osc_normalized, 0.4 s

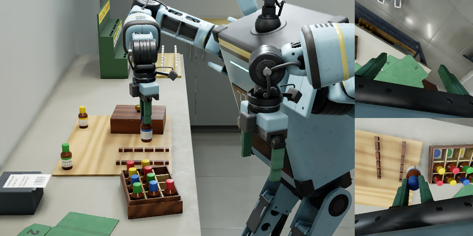R 387 -157 188, 0 -1 -100, -4 100 -1, 21. L 314 399 284, 0 0 -100, 0 100 0, 110. Base. Camera 818 1233 761, -33 -87 -37, -93 36 0

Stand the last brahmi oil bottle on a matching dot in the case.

[-0.074, 0.472, -0.034, 0.000, 0.000, 0.000, 1.00, 0.000, 0.000, 0.000, 0.000, 0.000, 0.000, -1.00, 0.000, 0.000, 0.000]
